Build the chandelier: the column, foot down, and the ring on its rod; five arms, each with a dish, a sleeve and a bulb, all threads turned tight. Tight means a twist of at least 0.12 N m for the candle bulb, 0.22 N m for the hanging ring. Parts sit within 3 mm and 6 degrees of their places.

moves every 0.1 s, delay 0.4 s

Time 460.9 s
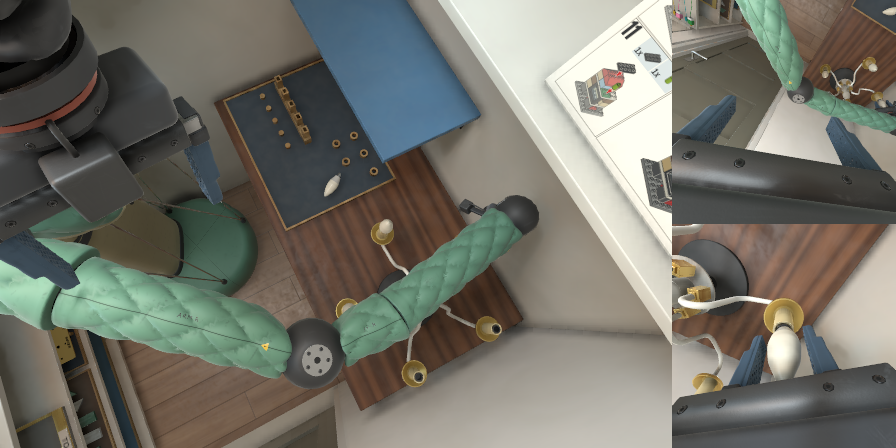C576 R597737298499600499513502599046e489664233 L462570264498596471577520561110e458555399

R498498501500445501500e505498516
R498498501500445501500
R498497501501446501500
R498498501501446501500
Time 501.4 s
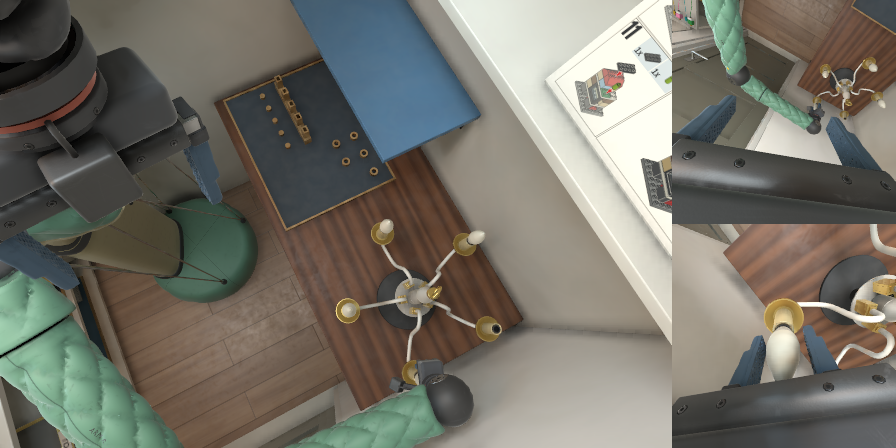C576 R556737211501600502472498596046e435683168 L462570264498596471577520561110e459556400

hold
hold
hold
R498498501500523500500e506504506
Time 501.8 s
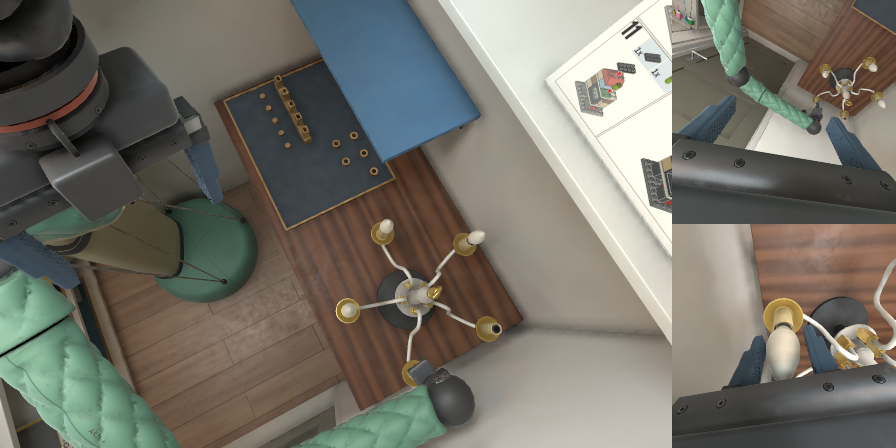C576 R556737211500600501440499580034e436682168 L463570264498596471577520561110e459556400

R498498501500546500500
R499498501500554500500
R499498501500555501500
R498498501500554501500
R498498501500554501500e505511510
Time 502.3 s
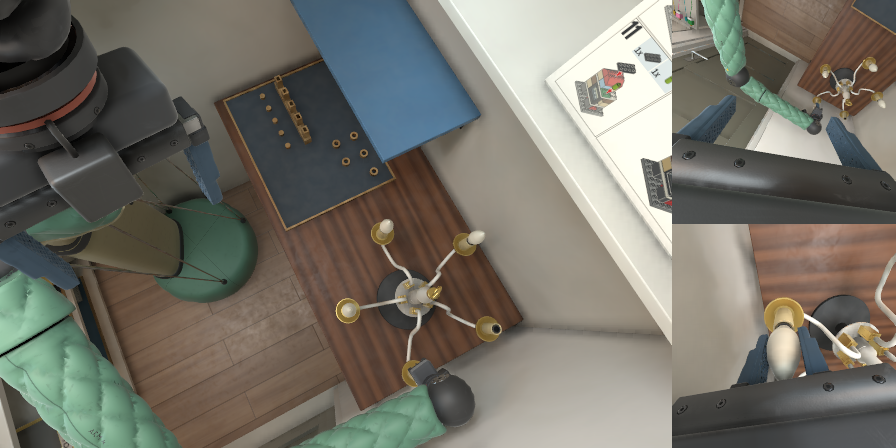C576 R556737211500600502470498596034e436683168 L462570264498596471577520561110e459556400

R499498501500555501500
R499499501500554500500
R498499501500554500500
R498498502500553501500
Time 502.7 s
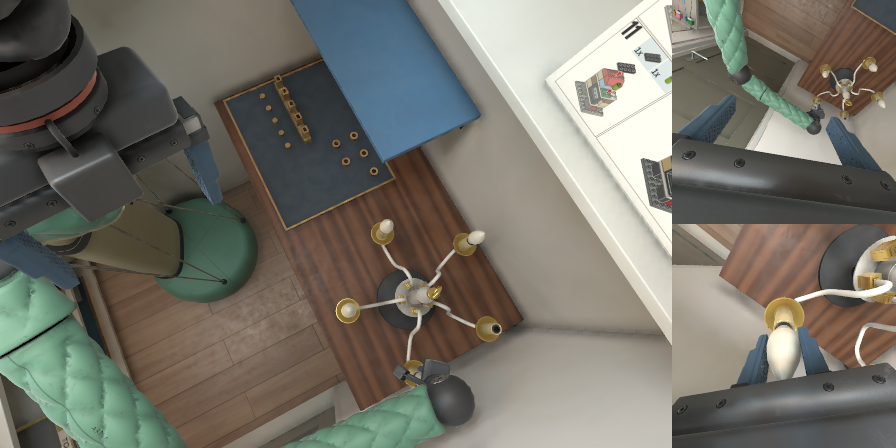C576 R556737211500600502551498586034e435687170 L462570264498596471577520561110e459556400

R499498502500553501500e507512512
R499499502500554501500
R499499501500555500500
R499499501500555500500
